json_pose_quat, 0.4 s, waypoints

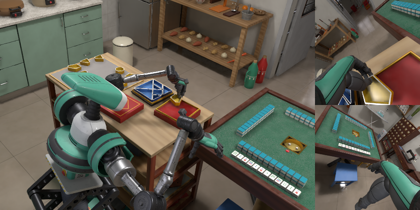R 393 -458 259, 1 1 -100, 94 -33 0, 96, tips 15 -12 123, 21 106 124, 4 106 125, -13 107 122, -28 104 102. L 756 139 74, -5 -3 -100, -97 -24 6, 0, tips 15 -40 124, 24 -53 125, 5 -53 125, -10 -43 56, -22 -42 51. Base. Camera -366 -1108 1194, 49 64 -58, 82 -57 6
{"right": {"position": [0.393, -0.458, 0.259], "rotation": [0.002, -0.815, -0.579, -0.006], "gripper": 0.096, "thumb": [0.015, -0.012, 0.123], "index": [0.021, 0.106, 0.124], "middle": [0.004, 0.106, 0.125], "ring": [-0.013, 0.107, 0.122], "little": [-0.028, 0.104, 0.102]}, "left": {"position": [0.756, 0.139, 0.074], "rotation": [0.027, 0.789, -0.614, -0.013], "gripper": 0.000, "thumb": [0.015, -0.040, 0.124], "index": [0.024, -0.053, 0.125], "middle": [0.005, -0.053, 0.125], "ring": [-0.010, -0.043, 0.056], "little": [-0.022, -0.042, 0.051]}, "base": [0.000, 0.000, 0.000]}

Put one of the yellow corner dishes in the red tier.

{"left": {"position": [0.758, 0.141, 0.065], "thumb": [0.016, -0.056, 0.118], "index": [0.022, -0.046, 0.122], "middle": [0.005, -0.046, 0.122], "ring": [-0.010, -0.042, 0.056], "little": [-0.021, -0.041, 0.051]}}
